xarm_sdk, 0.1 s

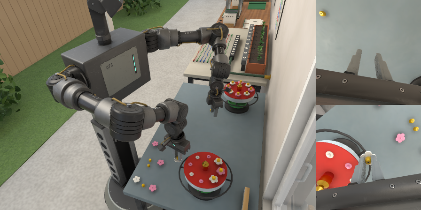R 466 -41 968, 0 0 -100, -100 -3 0, 14. L 428 361 931, 0 0 -100, 78 -63 0, 31. Base. Camera 884 -544 1805, -56 55 -62, 75 65 -10
right.set_servo_cartesian([466.4, -41.5, 967.6, 179.9, 0.3, -88.6])
right.set_gripper_position(108)
left.set_servo_cartesian([427.6, 360.7, 931.5, -179.9, 0.1, 51.3])
left.set_gripper_position(238)
base.move(0.0, 0.0, 0.0)

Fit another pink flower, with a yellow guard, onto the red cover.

right.set_servo_cartesian([492.3, -10.3, 991.4, 179.9, 0.3, -78.1])
right.set_gripper_position(2)
left.set_servo_cartesian([391.2, 418.7, 906.3, -179.9, 0.1, 65.3])
